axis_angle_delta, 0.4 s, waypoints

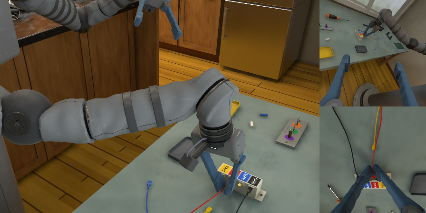R 717 4 35, 18 13 -98, -95 28 -14, 3. L 438 369 258, 38 -81 -45, -72 -56 40, 124. Camera 748 -556 571, -27 81 -52, 95 31 0

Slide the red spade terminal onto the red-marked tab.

right position: -0.1 2.0 0.1; rotation: 0.93 -0.24 0.27 8.7; gripper: 0.0
left position: 0.0 0.1 -0.1; rotation: -0.97 0.21 -0.12 0.1
